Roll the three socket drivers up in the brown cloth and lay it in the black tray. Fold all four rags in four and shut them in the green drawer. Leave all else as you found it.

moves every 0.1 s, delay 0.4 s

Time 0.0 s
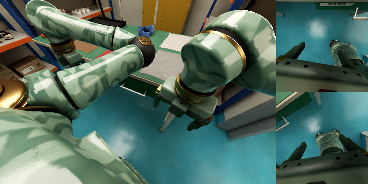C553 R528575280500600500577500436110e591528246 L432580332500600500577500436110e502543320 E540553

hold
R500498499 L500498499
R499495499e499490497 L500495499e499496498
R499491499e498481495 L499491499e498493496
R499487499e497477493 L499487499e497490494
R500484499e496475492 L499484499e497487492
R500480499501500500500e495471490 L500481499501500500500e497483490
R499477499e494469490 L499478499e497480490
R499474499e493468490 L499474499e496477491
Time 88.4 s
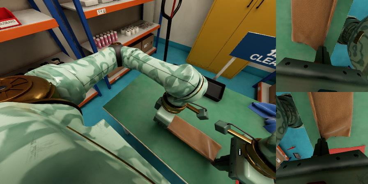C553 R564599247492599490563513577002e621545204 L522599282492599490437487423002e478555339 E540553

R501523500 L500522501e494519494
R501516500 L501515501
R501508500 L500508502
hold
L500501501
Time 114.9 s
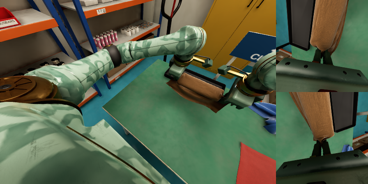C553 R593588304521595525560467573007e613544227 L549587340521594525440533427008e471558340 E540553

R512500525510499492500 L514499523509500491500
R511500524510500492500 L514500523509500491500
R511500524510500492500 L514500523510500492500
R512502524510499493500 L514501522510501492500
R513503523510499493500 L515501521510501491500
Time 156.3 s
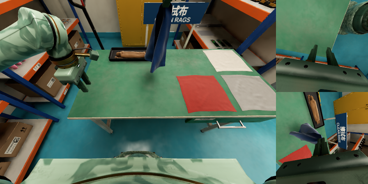C556 R523524350499574567499433574002e585515299 L443583309500600500501500400030e380545279 E500556

hold
hold
hold
hold
hold
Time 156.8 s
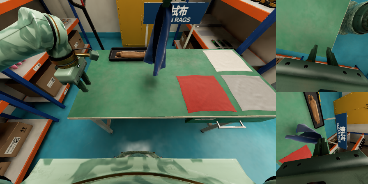C556 R523524350499574567499433574002e585515299 L443583309500600500501500400030e380545279 E500556

hold
hold
hold
hold
hold
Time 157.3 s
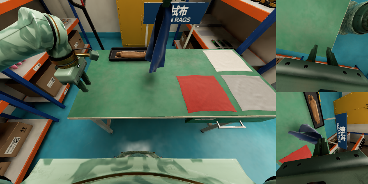C556 R523524350499574567499433574002e585515299 L443583309500600500501500400030e380545279 E500556

hold
hold
hold
hold
hold
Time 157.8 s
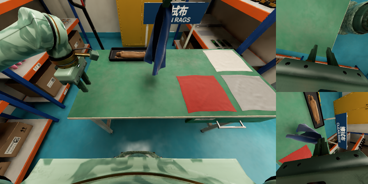C556 R523524350499574567499433574002e585515299 L443583309500600500501500400030e380545279 E500556

hold
hold
hold
hold
hold
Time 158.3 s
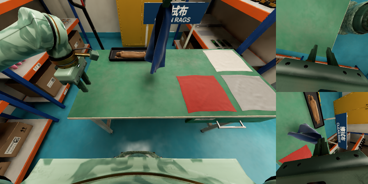C556 R523524350499574567499433574002e585515299 L443583309500600500501500400030e380545279 E500556

hold
hold
hold
hold
hold
